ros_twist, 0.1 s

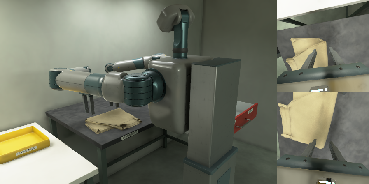R 680 -119 932, -10 0 -99, 99 0 -10, 58. L 689 77 932, -10 0 -99, 99 0 -10, 57. Base. Camera -490 783 1432, 69 -67 -27, -70 -71 -2

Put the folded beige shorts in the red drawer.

right_twist: {linear: {x: 0.002, y: -0.001, z: -0.032}, angular: {x: 0.00, y: 0.00, z: 0.00}}
right_gripper: {position: 0.058}
left_twist: {linear: {x: 0.011, y: -0.005, z: -0.032}, angular: {x: 0.00, y: 0.00, z: 0.00}}
left_gripper: {position: 0.057}
cmd_vel: {linear: {x: 0.000, y: 0.000}, angular: {z: 0.00}}
